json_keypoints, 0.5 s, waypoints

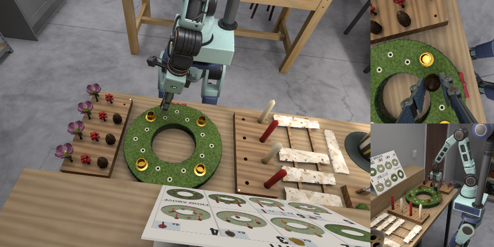R 365 -77 91, 1 -21 -98, -100 -4 0, 31. Base. Camera 853 7 716, -56 0 -83, -11 99 7
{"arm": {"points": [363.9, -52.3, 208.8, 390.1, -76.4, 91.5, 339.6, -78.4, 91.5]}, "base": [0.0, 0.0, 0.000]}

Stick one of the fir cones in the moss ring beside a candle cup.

{"arm": {"points": [364.3, -51.0, 202.0, 387.9, -74.5, 84.6, 343.0, -76.3, 84.5]}}
